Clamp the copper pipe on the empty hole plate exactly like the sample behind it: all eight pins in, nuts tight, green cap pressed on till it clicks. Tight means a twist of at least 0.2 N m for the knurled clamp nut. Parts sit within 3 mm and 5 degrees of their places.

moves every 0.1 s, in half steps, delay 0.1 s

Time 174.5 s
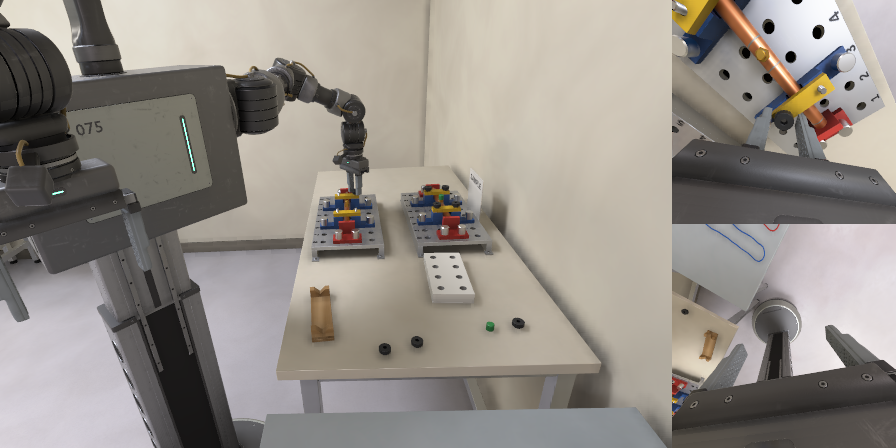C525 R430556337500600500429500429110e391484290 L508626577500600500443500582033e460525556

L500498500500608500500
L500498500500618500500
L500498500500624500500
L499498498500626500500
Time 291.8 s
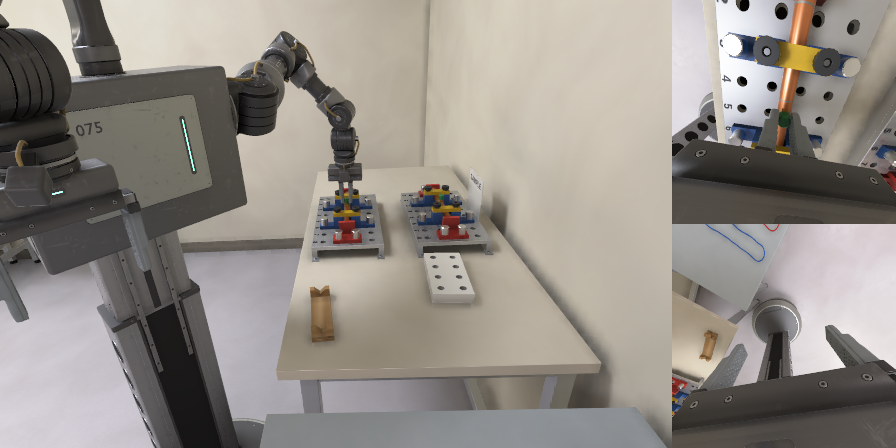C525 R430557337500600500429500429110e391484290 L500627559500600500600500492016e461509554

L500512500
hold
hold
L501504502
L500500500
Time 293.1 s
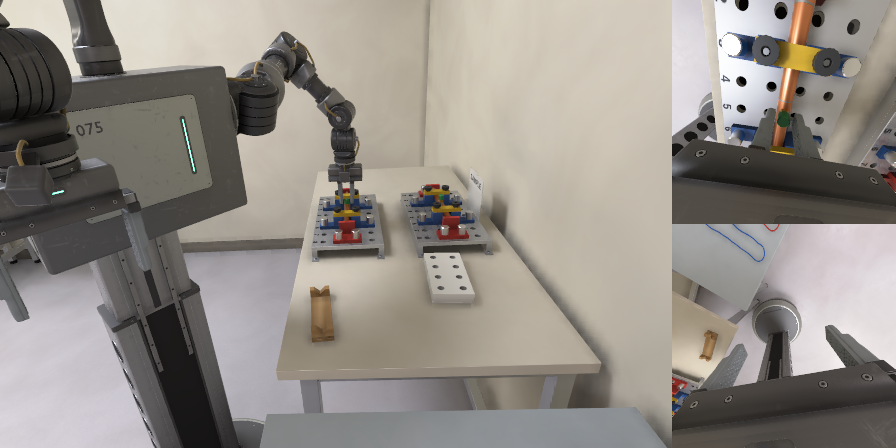C525 R430556337500600500429500429110e391484290 L501627559500600500600500493025e462509554

L500486500
L500468500500500500535
L498444501
L498422501
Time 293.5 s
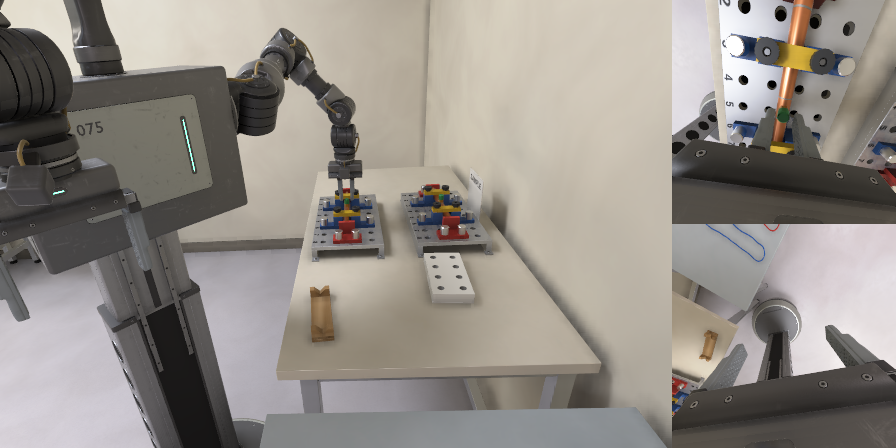C525 R430556337500600500429500429110e391484290 L501625559500600500600500493025e461507553

L499404498e472432480
L499394498
L502410499
L502438499
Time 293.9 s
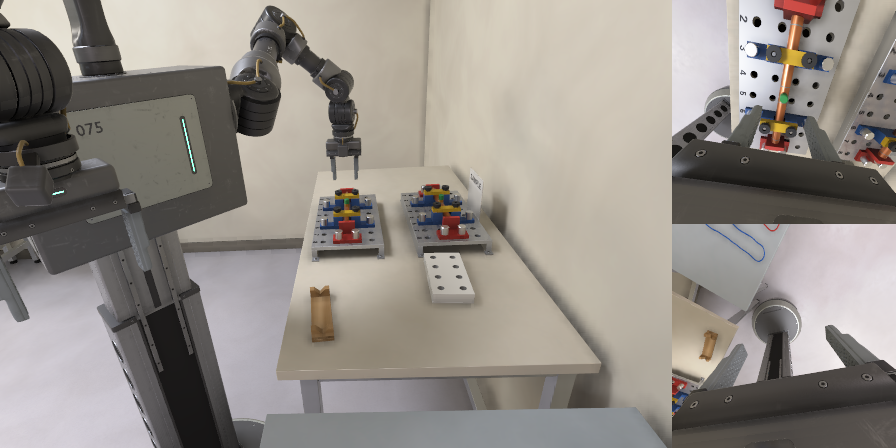C525 R430557337500600500429500429110e391484290 L500606559500600501600500493060e456493549

L500468500
L501488502
hold
hold
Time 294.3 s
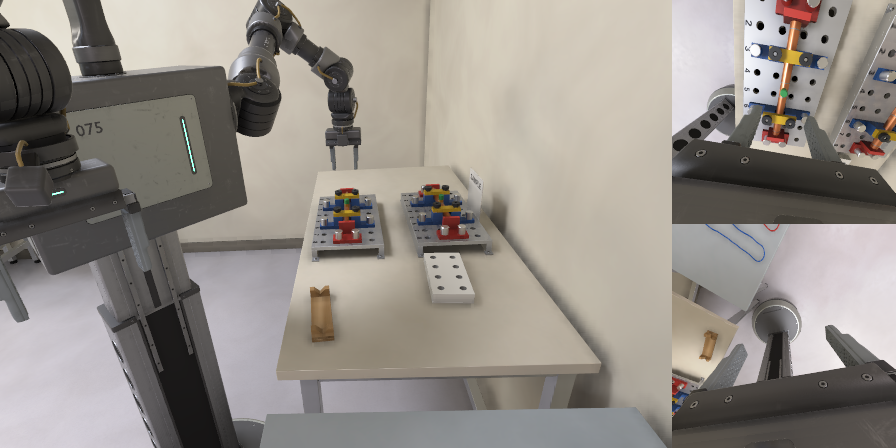C525 R430557337500600500429500429110e391484290 L501598559500600500600500493060e454487547

hold
hold
hold
hold
hold
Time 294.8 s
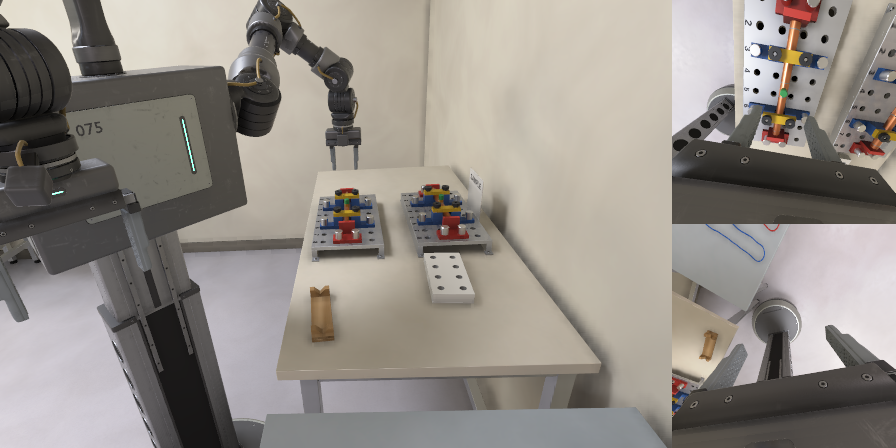C525 R430557337500600500429500429110e391484290 L501598559500600500600500493060e454487547

hold
hold
hold
hold
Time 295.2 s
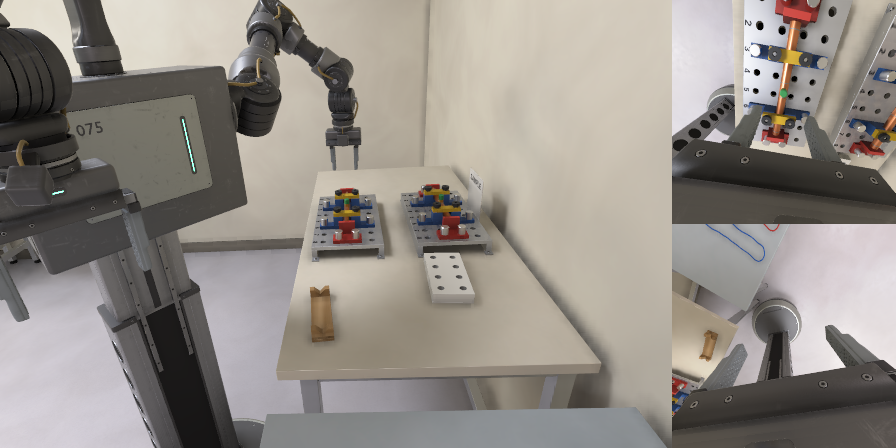C525 R430556337500600500429500429110e391484290 L501598559500600500600500493060e454487547

hold
hold
hold
hold
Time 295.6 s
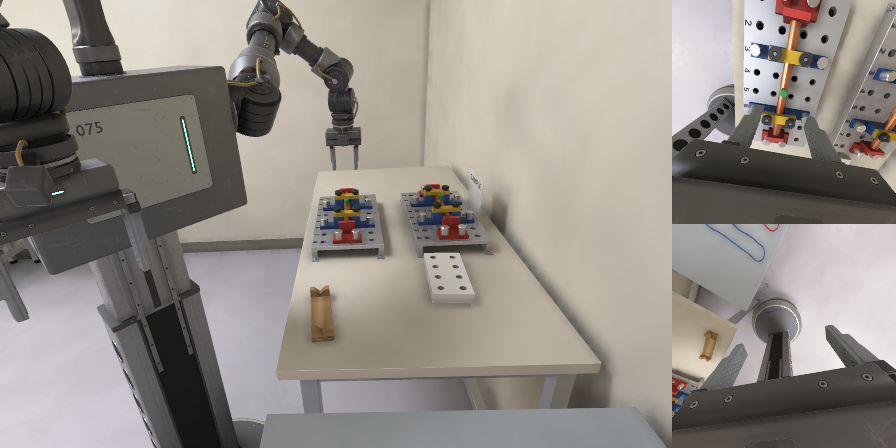C525 R430557337500600500429500429110e391484290 L501598559500600500600500493060e454487547

done
